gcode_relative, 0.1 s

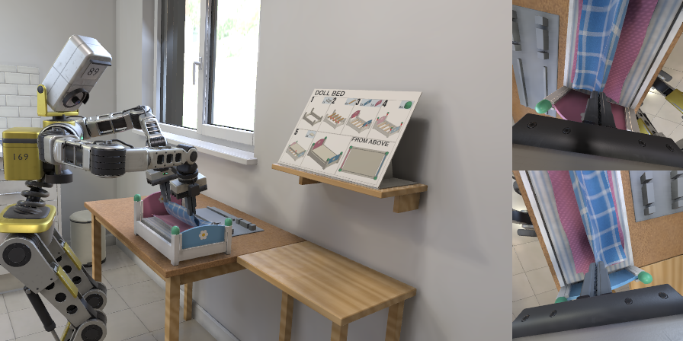R 466 -262 150, 16 21 -96, 93 29 21, 2. L 408 -74 150, 18 13 -97, -93 -29 -22, 2. Base. Camera 201 -1616 547, 33 93 -18, 94 -33 6

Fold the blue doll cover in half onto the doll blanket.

T1 G91 G1 X-3.1 Y-1.5 Z-3.0 A0.1 B-0.3 C-0.1 S0.0
T2 G91 G1 X-3.2 Y-1.5 Z-3.4 A0.7 B-0.2 C0.0 S0.0
